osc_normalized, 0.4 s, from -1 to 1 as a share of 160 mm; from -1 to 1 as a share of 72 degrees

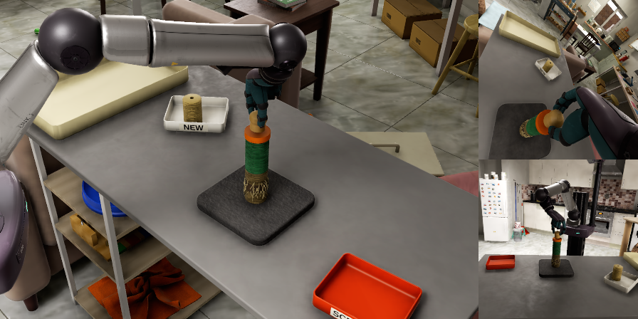R 646 122 248, 0 -1 -100, 1 100 -1, 31, tips 15 24 124, 23 69 125, 7 70 125, -10 43 56, -22 42 51. Base. Camera 371 -842 889, 19 78 -60, 97 -24 0

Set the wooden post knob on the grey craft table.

[0.001, -0.001, 0.003, 0.006, 0.002, 0.002, 0.67, 0.000, 0.000, 0.000, 0.000, 0.000, 0.000, 0.000, 0.000, 0.000, 0.000, 0.000, 0.000, 0.000, 0.000, 0.000, 0.000, 0.000, 0.000]
